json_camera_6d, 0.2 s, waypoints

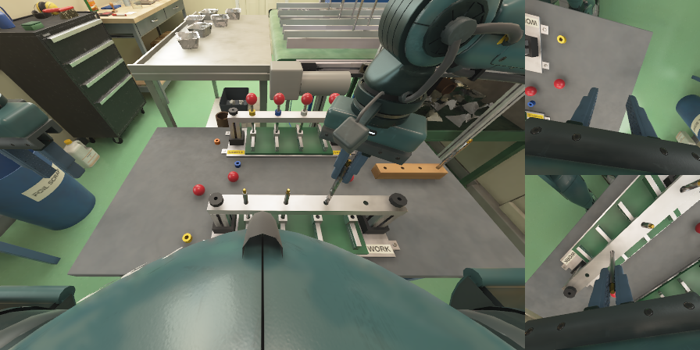R 143 -3 312, 0 62 78, -86 -39 32, 9. L -371 -9 321, 0 62 78, -100 0 0, 45. Base. Head 0 52. Camera 478, 0 -62 -78
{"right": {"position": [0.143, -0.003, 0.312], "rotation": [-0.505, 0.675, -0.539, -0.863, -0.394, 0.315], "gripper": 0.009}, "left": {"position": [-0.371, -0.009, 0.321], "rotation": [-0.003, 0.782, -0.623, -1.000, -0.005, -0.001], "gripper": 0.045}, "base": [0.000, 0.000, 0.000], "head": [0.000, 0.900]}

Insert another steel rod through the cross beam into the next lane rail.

{"right": {"position": [0.143, 0.012, 0.332], "rotation": [-0.504, 0.675, -0.538, -0.864, -0.394, 0.315], "gripper": 0.000}, "left": {"position": [-0.371, -0.009, 0.321], "rotation": [-0.003, 0.782, -0.623, -1.000, -0.005, -0.001], "gripper": 0.045}, "base": [0.000, 0.000, 0.000], "head": [0.000, 0.899]}
